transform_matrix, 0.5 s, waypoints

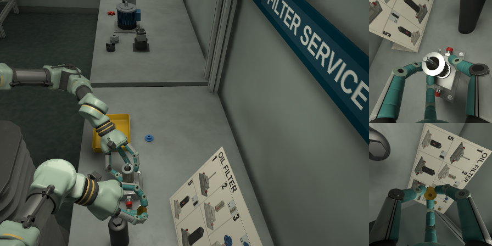R 548 -211 239, 74 0 -67, 67 -12 73, 20, tips 0 -18 145, 16 9 145, -15 9 145. L 533 24 108, 46 -57 -68, -78 -63 0, 39, tips 0 49 148, 15 -9 146, -14 -9 145. Base. Camera 521 -607 931, 20 70 -68, 98 -19 10
right matrix: 0.082 0.670 0.738 0.548 0.992 -0.124 0.003 -0.211 0.094 0.732 -0.675 0.239; gripper: 0.020; thumb: 0.000 -0.018 0.145; index: 0.016 0.009 0.145; middle: -0.015 0.009 0.145
left matrix: 0.428 -0.780 0.457 0.533 -0.528 -0.626 -0.574 0.024 0.734 0.004 -0.680 0.108; gripper: 0.039; thumb: 0.000 0.049 0.148; index: 0.015 -0.009 0.146; middle: -0.014 -0.009 0.145
base: 0.000 0.000 0.000

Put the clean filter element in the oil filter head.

right matrix: 0.082 0.669 0.738 0.548 0.992 -0.125 0.004 -0.211 0.095 0.732 -0.674 0.239; gripper: 0.005; thumb: -0.001 -0.006 0.138; index: 0.001 0.001 0.137; middle: 0.004 -0.002 0.134
left matrix: 0.427 -0.780 0.458 0.533 -0.528 -0.626 -0.574 0.024 0.734 0.003 -0.679 0.108; gripper: 0.047; thumb: 0.000 0.053 0.147; index: 0.018 -0.010 0.146; middle: -0.018 -0.011 0.145
